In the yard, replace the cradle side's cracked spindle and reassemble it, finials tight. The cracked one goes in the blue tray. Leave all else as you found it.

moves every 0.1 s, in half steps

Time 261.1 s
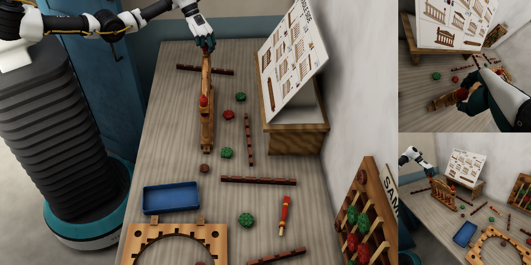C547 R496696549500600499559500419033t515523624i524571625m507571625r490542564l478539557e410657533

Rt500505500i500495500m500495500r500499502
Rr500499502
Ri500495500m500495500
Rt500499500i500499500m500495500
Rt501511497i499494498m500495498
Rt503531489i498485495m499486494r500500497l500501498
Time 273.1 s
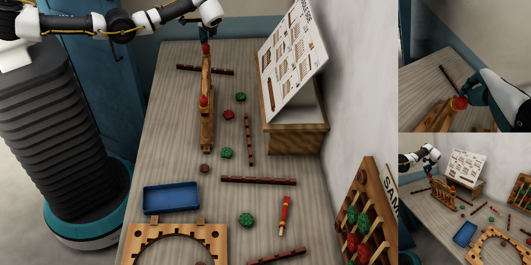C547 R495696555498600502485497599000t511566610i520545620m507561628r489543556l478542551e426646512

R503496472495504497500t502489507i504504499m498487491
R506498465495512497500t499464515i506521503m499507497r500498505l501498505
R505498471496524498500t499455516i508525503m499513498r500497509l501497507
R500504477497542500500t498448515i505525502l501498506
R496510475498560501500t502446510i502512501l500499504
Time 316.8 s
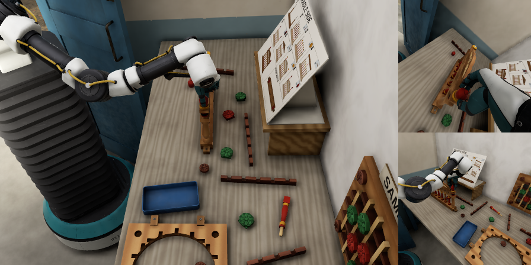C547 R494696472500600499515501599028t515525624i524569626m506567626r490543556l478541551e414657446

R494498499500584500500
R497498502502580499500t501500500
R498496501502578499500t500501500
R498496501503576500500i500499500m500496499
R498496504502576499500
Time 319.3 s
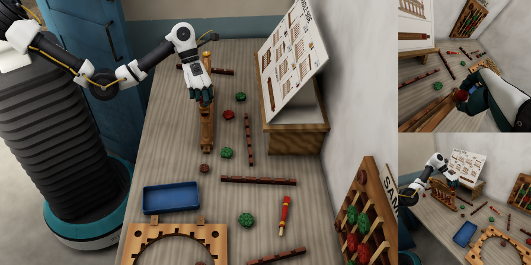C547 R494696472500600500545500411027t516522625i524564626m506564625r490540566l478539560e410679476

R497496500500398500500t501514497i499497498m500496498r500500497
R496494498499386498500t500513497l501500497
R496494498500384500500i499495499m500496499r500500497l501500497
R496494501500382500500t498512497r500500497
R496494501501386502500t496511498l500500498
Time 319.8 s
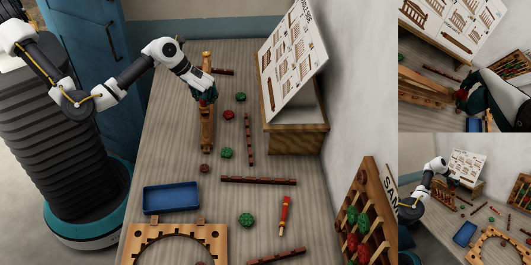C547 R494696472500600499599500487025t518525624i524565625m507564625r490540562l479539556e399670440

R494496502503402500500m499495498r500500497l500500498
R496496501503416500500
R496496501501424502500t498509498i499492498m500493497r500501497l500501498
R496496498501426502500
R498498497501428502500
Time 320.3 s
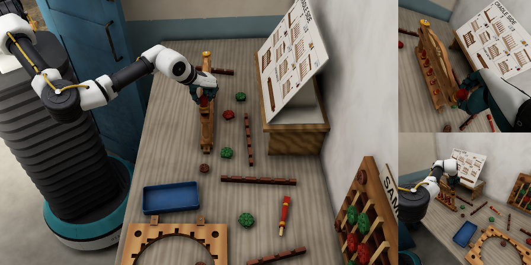C547 R493696472500600499580501560024t515527624i524566626m506566625r490541558l478540553e400651427

R498496497500426500500r500501498l500501498
R496496498500422500500
R496498498500416500500
R496498498501416502500
R496498498501426502500r500502499l500501500
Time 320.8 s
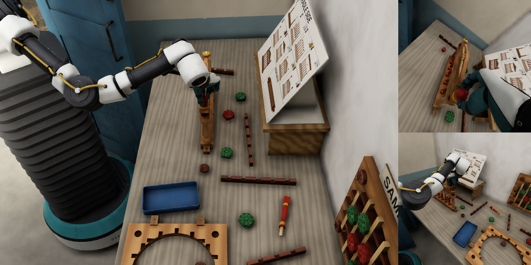C547 R493696472501600500523500597024t516526624i524566626m507566625r490542556l478541551e412657443

R495498497498434501500
R495498497498438501500
R493496498498450501500
R493496501498472501500
hold
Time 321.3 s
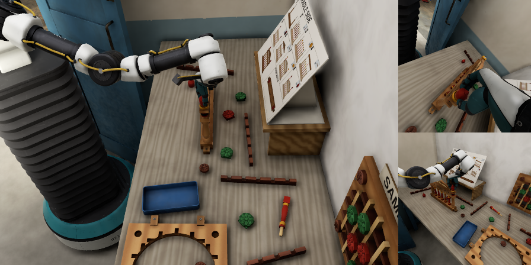C547 R494696472500600501477499597024t516526624i524566626m507566625r490543556l478542551e424651462

hold
R493496501500500500500
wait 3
R494496502500500500500
Rt501509498
hold
hold
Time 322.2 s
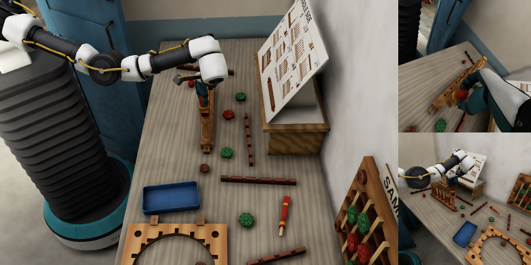C547 R493696472501600501477499597024t516526624i524565626m507565625r490543556l478542551e424651462

R494496499500504500500
R494496499498520501500t500504499i499497499m500497499
R495498497497540500500t500499500i500501500m500501500
R496498495497560500500t500498500i500503500m500503500
R496496495500574500500t500497500i500503500m500503500
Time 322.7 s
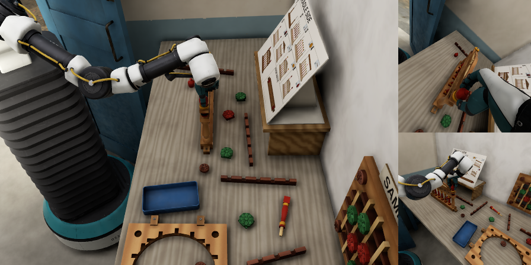C547 R493696472500600499508501600029t515524624i524568626m507569626r490543556l478542551e417656452

R496496498502582499500t500498500
R496496501502582499500t501500500
R495496504502580499500t500501500
R497494502502578499500m500498499
R497496502502578499500i500498499
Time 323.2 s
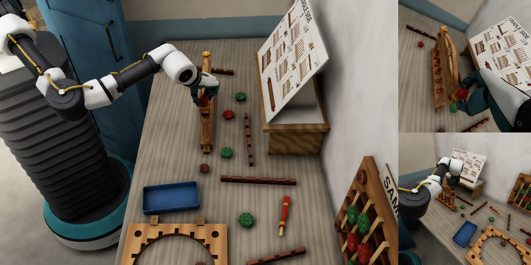C547 R493696471499600499572501570031t516524624i524570626m507570625r490543556l478542551e402652429

R498496504502576499500m500498499
R498496504500576497500
R500496503500584497500i499498500m500498500
R498498501500592500500
R500498500500602500500
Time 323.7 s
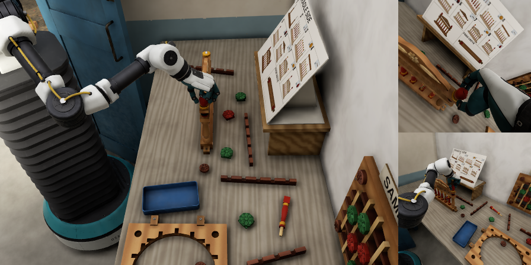C547 R493696471500600500600500502029t515524624i524569625m507568625r490543556l478542551e398660431

R501496502500610500500m500501500
R500498503500616500500
R497498505498616501500i500501500
R498498507498618501500t501501500
R498498507498616501500t502502500
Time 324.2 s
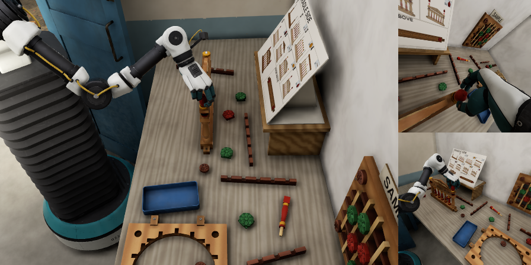C547 R493695471501600501554500416032t514522624i524569625m507569625r490543556l478542551e406680468

R497498505497584502500
R497498502497538502500
Rt501502499
hold
Rt501503499
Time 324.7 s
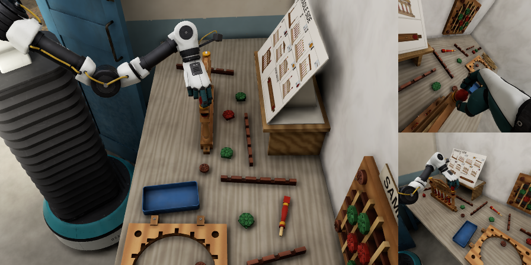C547 R493696472500600500529500404031t517522624i524569625m507569625r490543556l478542551e412677480

Rt499500500i500495500m499496500r500497510l501497509
R498496501500498500500
R498496501500490500500m500496500
R497496500500476500500t499500500i500495500m500496500
R496496501500456500500i500501500m500496500
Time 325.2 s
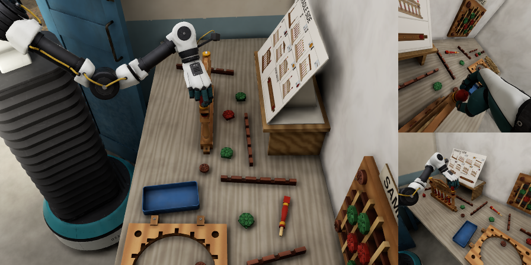C547 R494696471500600499540499408027t516521624i524564626m506564625r490540566l479539560e411678478

R496496501500424500500t500504500i500499500m500499500l500500499
R497496500501398502500t500509499i499497499m500499499r500500498l500500498
R497494500500388500500t500511498i499495498m500497498r500500497l501500497
R497494502502382499500t500511498i499494498
R495496504503382500500r500500497l501501497
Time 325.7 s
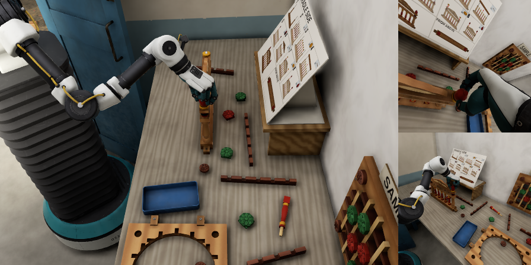C547 R494696471500600499597500477025t516524624i524565625m506563625r490540563l479539557e401675448

R495494504501388502500t499511498i499492499m500495499r500500497
R495494504503400500500i499491498l500500498
R495494504503416500500t498508498r500500497l500500498
R495496504503422500500i499489497m499493497l500500498
R496496501501424502500
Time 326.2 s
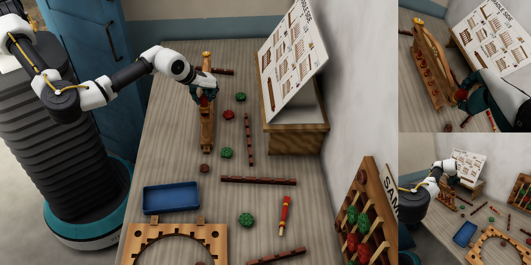C547 R494696472500600499583500555024t514526624i524565626m506564625r490540559l479540554e399651426

R494496499501428502500t501508498i499490497r500501498l500501498
R494496499501428502500
R493496498501422502500
R493496498500418500500r499501499l500501499
R493496498500416500500
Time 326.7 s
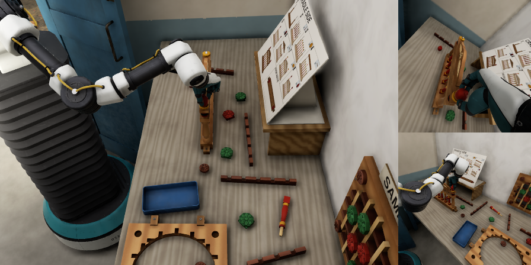C547 R494696472501600500530500595024t515526624i525565626m505564625r490542557l478541552e408656438

R493496498498426501500
R493496498500434503500r500501499
R493498498498438501500
R492496499498450501500
hold
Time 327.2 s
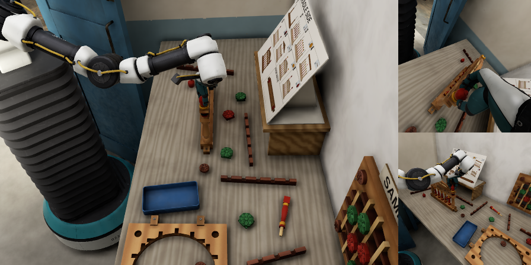C547 R494696473501600501481500598024t516525624i525565626m505564625r490542556l478542551e423652460

R490496497497492502500
R492496496498498501500
hold
hold
R494496502500500500500t501509498m501495498
hold
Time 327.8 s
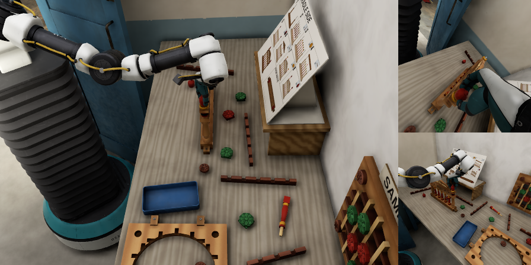C547 R494696473501600501477499597024t515525624i525565625m506564625r490542556l478542551e424651463

hold
hold
R494496502500500500500
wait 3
R493496501500504500500m500495499
R493496498498520501500t500505499i499496499m500498499
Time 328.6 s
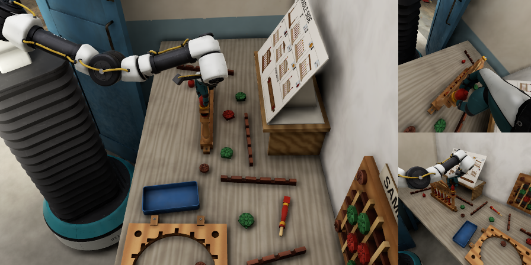C547 R494696473501600501479499598024t515524624i525564625m507563625r490542556l478542551e424651462

R493496495497540502500t501500500i500501500m500501500
R494496492498560501500t501498500i500503500m500503500
R493496495500576500500t501497500
R495496497502582499500i500501500
R496496501502582499500t500501500
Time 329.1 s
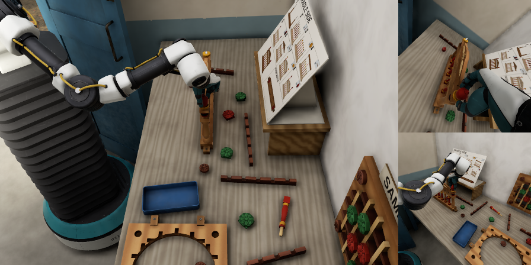C547 R493696472500600499537501593032t516522624i525569626m507569626r490542556l478542551e410657441

R496496501502580499500
R498496501502578499500m500497499
R498496501502576499500m500496498
R500496503500576497500i499498499
R497496502499576498500m500496498
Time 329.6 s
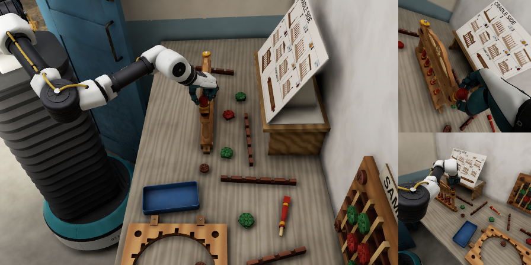C547 R493696472500600500587500549029t516524624i525568625m507568624r490542556l478542551e400650426

R497496502500586500500
R498496501500592500500
R500496500499602498500m499496499
R500496500499612498500m499497500
R498496501499616498500m500499500
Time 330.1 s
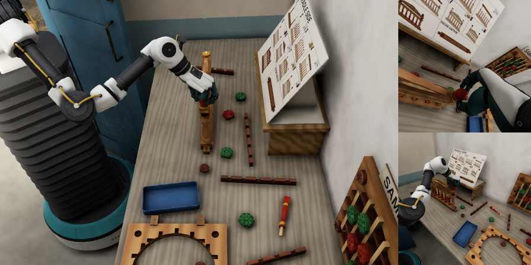C547 R493695471500600501593500463028t516523624i524567625m506564624r490542556l478542551e400673444

R498498504498618501500m500502501
R499498506498616501500i500500501
R499498506498616501500m500502501
R498496504496584501500i500501500
R497496502496540501500t501502500
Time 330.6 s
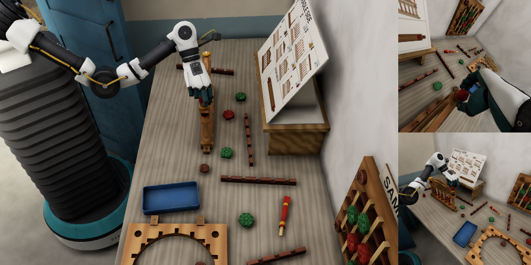C547 R494696472500600500531500405029t515523624i524568626m506567625r490542556l478542551e411677479

Rt501502500
hold
R496494501500500500500
Rt499501500i499496500m500496500r500498510l501497508
R498496501500498500500t498500500
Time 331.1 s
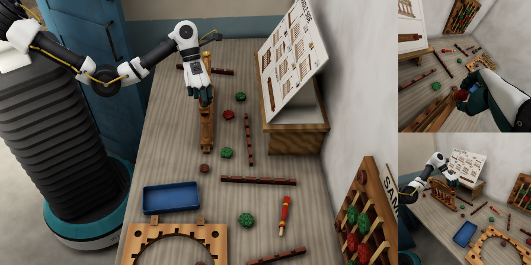C547 R493695472500600500529500404028t516523624i524566625m506566625r490541561l479540555e412677481

R497496500500490500500i500496500m500496500
R497496500500476500500i500498500m500501500
R496498501500456500500t500506499m500499499
R496498501500424500500t501511498i499498499m500497499r500500498l500501498
R497496500500400500500t501512498i499497499m500495499r500500497l501500497
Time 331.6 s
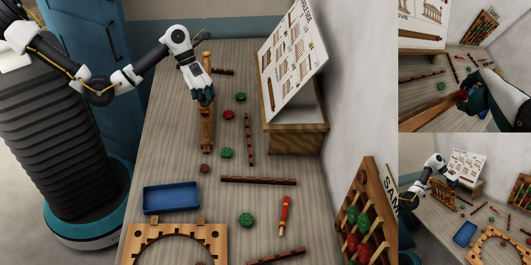C547 R494696472500600500566500425025t516524624i524565625m506564625r490540565l479539558e408680472

R497494500500386500500t500512497i499495498m500495498
R497496500500384500500r500500497l501500497
R496496501500380500500r500500497
R496494501503386500500t498511498l500500498
R496494501503402500500t497510498i499494499r500500497l500500498
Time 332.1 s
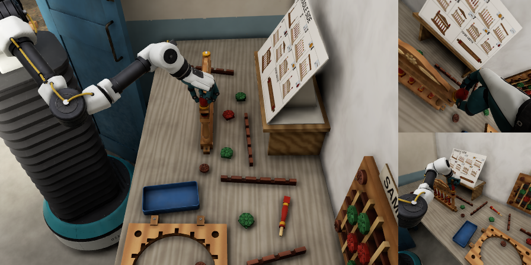C547 R493696472500600499599500516024t518526624i524567625m507565625r490540561l479539555e398663433

R497494502503416500500
R497496502501422502500t497508498i499492498m499493498r500501497l500501498
R497496500501426502500
R497496500501426502500
R496496498500428500500m500493498r500501498l500501499
